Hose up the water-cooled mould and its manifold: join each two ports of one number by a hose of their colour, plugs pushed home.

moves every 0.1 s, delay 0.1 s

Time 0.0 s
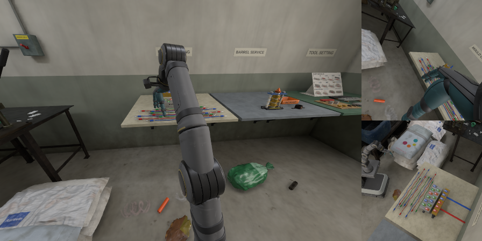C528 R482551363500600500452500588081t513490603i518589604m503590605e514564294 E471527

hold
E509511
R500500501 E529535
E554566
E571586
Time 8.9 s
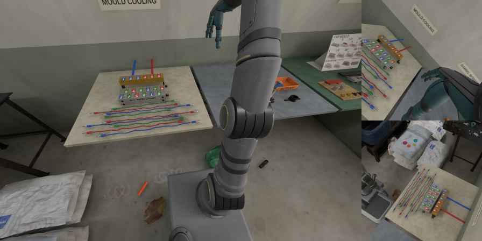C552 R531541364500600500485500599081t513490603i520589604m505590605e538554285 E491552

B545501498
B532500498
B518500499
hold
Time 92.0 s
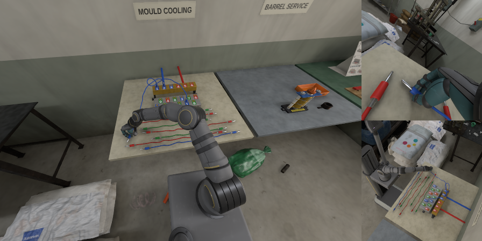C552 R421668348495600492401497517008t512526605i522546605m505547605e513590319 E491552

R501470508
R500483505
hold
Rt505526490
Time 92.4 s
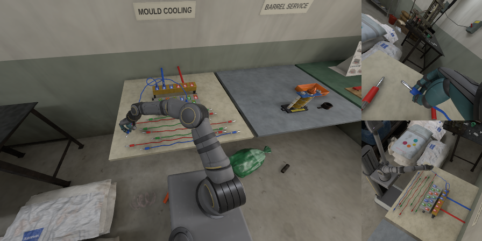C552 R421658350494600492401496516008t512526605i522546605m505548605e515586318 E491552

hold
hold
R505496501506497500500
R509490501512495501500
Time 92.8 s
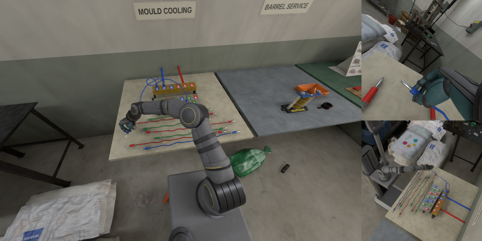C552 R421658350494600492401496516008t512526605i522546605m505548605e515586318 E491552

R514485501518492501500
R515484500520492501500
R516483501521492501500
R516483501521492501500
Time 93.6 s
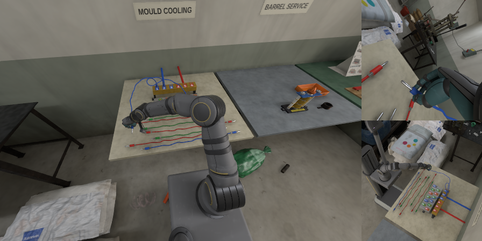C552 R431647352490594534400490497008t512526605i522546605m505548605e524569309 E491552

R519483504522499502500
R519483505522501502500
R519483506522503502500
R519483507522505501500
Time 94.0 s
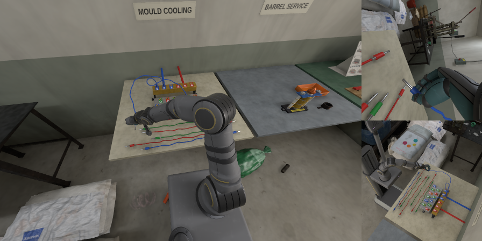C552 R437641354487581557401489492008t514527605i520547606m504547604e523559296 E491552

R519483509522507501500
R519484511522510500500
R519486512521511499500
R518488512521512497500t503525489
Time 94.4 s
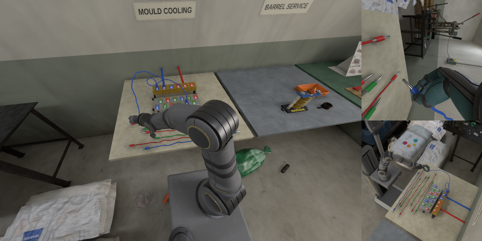C552 R444635356490563577401489496008t514527605i520547606m504547604e519555284 E491552

R517491512520513495500
R516492512519513494500
R515493512518514494500
R514494513517514493500
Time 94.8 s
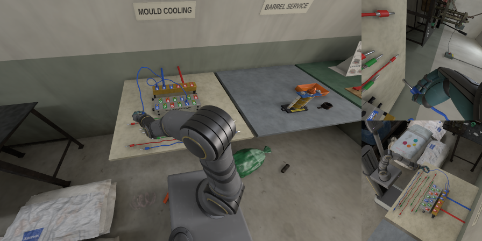C552 R450630361505543590401493509008t513527604i520547606m504547604e516555280 E491552

R514496515517514493500
R515499519517514492500
R516506528515513493500
R517513539513511494500
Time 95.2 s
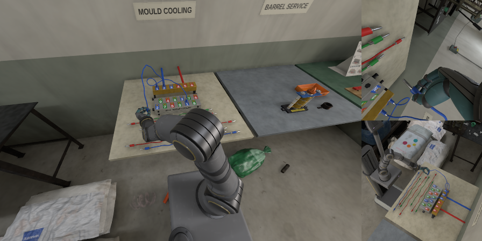C552 R456628366523523595403498524008t513527604i520547606m504547604e510557280 E491552

R515522549508507496500
R511527556
R504528559
R498525559500500500500
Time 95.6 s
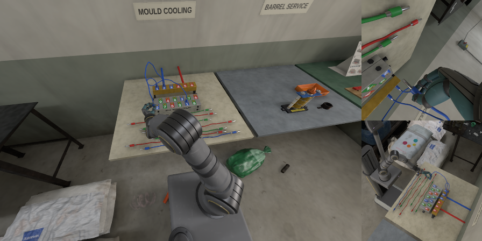C552 R461633381533510594406500534008t513527604i520547606m504547604e501566288 E491552

R494520552
R494514542
R495508527t502525490i497485494m500490495
R497504514
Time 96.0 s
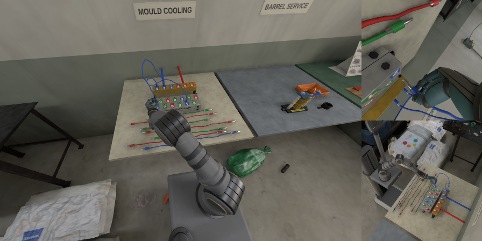C552 R460641398534510594406500534008t513527604i520547606m504547604e496577299 E491552

hold
hold
hold
hold
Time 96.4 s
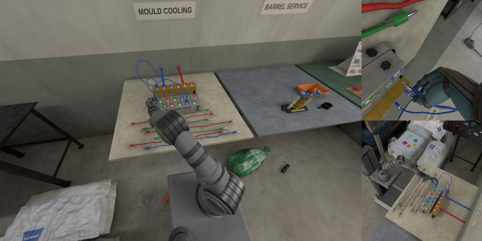C552 R460641402534510594406500534008t512526605i521546606m504547605e496579300 E491552

hold
R500505501501500502500
R500510501502500503500
R500512501
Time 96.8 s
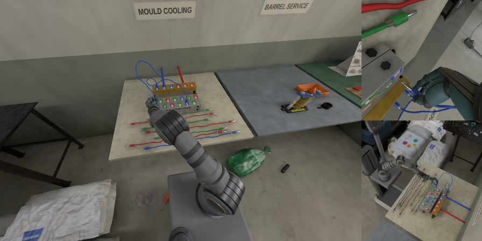C552 R460642402533510594406499534008t512526605i521546606m504547605e496579301 E491552

R500509501
R500506501t505526489
R500506501
R500506501
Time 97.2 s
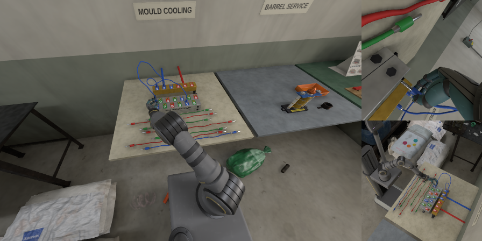C552 R460645402533509594406497534008t512526605i521546606m504547605e495582302 E491552

R499506501e501503504
R500506501
hold
hold
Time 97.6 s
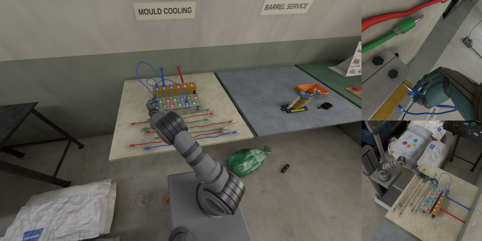C552 R459646402533509594406496534008t511526604i521546606m504548605e495583303 E491552

Rt507526489i495486493
R501504500
R501501501
R500497501t509526489i502488495
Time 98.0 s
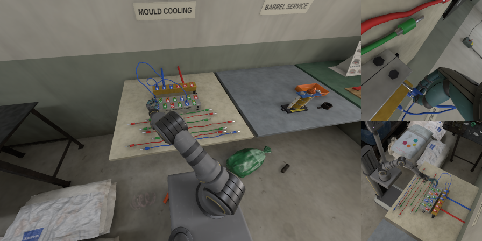C552 R460646402533509594406496534008t510527604i516546605m504548605e495583303 E491552

R500493501t509526489i503489496
R500490501
R500487501t503525489i498485493
R500487501
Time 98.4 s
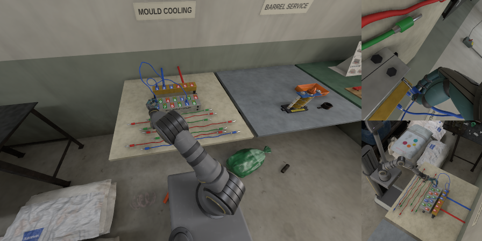C552 R460644402533509594406497534008t514527604i520548606m504547604e496582302 E491552

R500490501
R500495501
hold
hold
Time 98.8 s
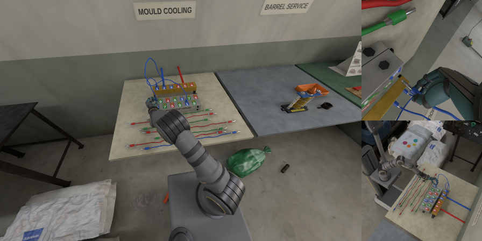C552 R460641402533509594406497534008t513526604i521546605m504547604e497579301 E491552

hold
hold
hold
R499507502t504526489i495485493
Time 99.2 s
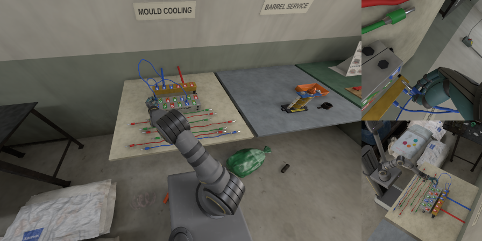C552 R460641402533509594406497534008t513526604i521546605m504547604e497579301 E491552

R499513504500500499500
R499514504
R499510503i499486494
R499507502
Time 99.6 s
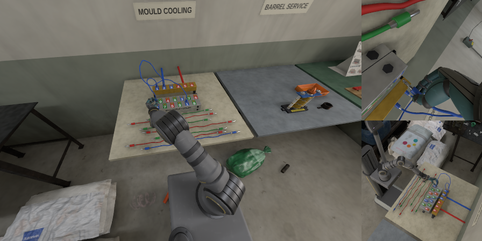C552 R459644402533509594406497534008t513526604i518547605m504547604e496581302 E491552

R500507501500500500500
R500507501i495485493
R500506501
hold
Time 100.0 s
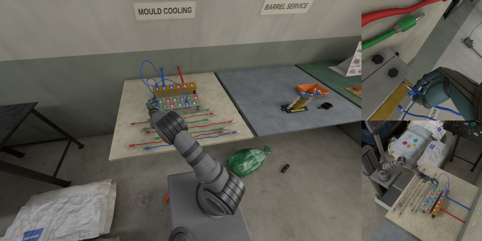C552 R459646403533509594406497534008t513526604i521547605m504547605e495583303 E491552

Ri502488496
hold
hold
Ri499486494
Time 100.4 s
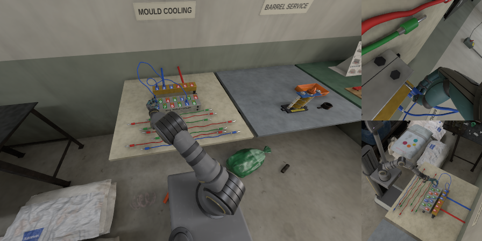C552 R459647403533509594406497534008t512527604i518547606m504547605e495584303 E491552

hold
hold
R500505501t504530486i496483492m500488493
R500509501t506539478i494478489m500483490
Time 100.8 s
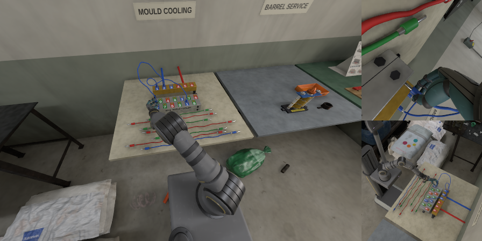C552 R459647403533509594406497534008t513526604i521546606m504547605e495584303 E491552

R500512501t507540476i495478488m499482489
R500512501t508540476i498478489m500481489
Rt508540476i496478488m499482489
R501510501
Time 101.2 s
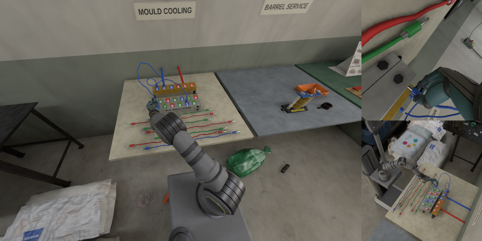C552 R459649403533508594406497534007t511527604i519546606m506547605e494586304 E491552

hold
hold
hold
hold
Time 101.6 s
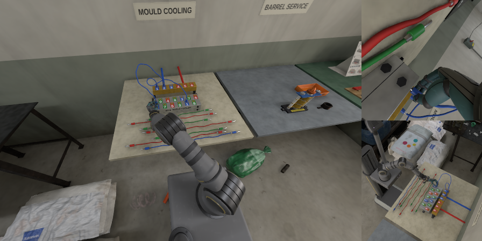C552 R459650403533508594406497534007t511527604i520546606m506547605e494587304 E491552

R501502501t506530486i497484492m499487493
R501499501t502510497i499495498m500496498
R501496501t500499500i501500500m499500500
R502492501499500499500t500499500i502501500m498501500
R502489502t499498500i501501500m499502500
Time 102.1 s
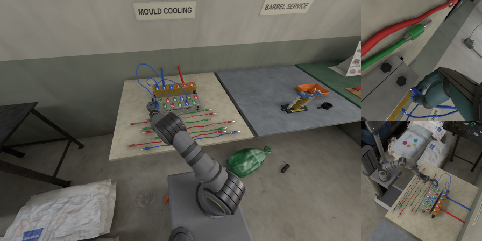C552 R459650403533509594406497534010t511526604i519548606m507548605e494586304 E491552

R502488502500500499500i500502500m500503500
R502488502500500499500t500496499i500506499m500505500
R502490502t501498500i500507499
R501493502499500499500t501500500i500504499
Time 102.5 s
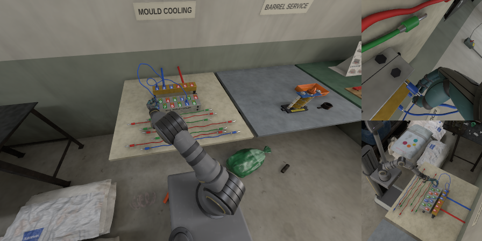C552 R460646403533509594406498534015t511524604i520550606m506551605e495583303 E491552

Ri500501500
R500499501500500499500t501502500
hold
hold
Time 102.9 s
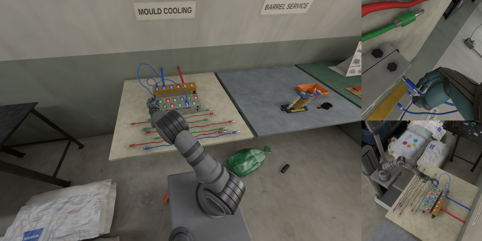C552 R460644403533509594406499533018t512524604i520554605m506554605e496582302 E491552

R500501501t501502500i500498500m500498500
Rt500504500i500495500m500495500
hold
Rt500504500i500495500m500495500
Rt500503500i500495500m500495500
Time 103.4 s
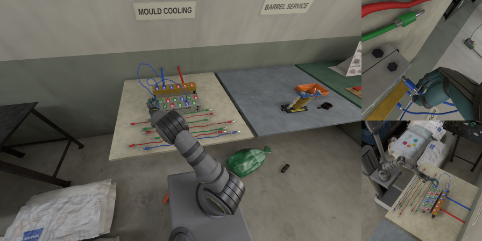C552 R460644403533508594406500533011t513527604i520551605m506550605e496582302 E491552

Rt500503500i500495500m500495500
Rt500503500i500495500m500495500
Rt500504500i500498500m500495500
Rt500504500i500500499m500494500
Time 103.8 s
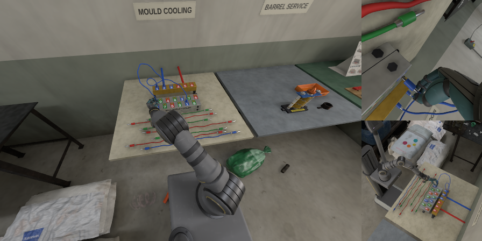C552 R460644403533508594406500533003t513530604i520546606m506545605e496582302 E491552

Rt500505500i500500499m500494499
Rt500506500m499494499
Rt501508498i499496499m499494497
Rt502518493i498490497m498489494
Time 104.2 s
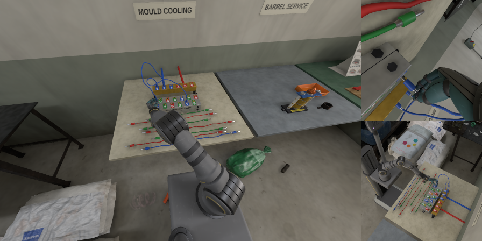C552 R460644403533508594406500533003t513530606i520547605m506543607e496582302 E491552

Rt502522490i497488496m498486492
Rt502522491
Rt503526489i497488495m496485492
hold
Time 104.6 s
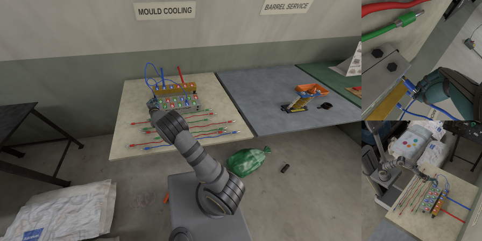C552 R460644403533508594406500533000t512531605i520545606m505543607e496582302 E491552

R500502501t504527488i497487494m498485491
R500505501t504529486m497484490
R500511501t504532483i497485493m496482489
R500517501t506534481i498483491m496482488
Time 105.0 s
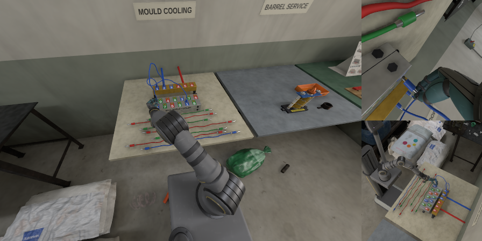C552 R460644403533508594406500533000t511533605i518545605m506541606e496582303 E491552

R500522501t507536478i498481490m496480486
R500525501t509536477i498480489m496481486
R501525500i496481490
hold
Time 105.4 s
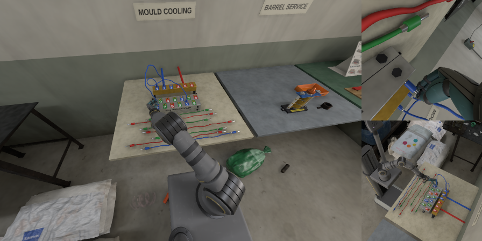C552 R460648404533507594406499533000t509535603i519543605m506540606e495585304 E491552

R502515500
hold
hold
hold
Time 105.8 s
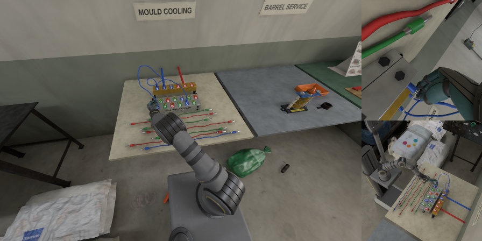C552 R460648404533506594406498533000t509536603i519543605m506541606e494586305 E491552

R502514500
R502510500
R502506500
R502501500
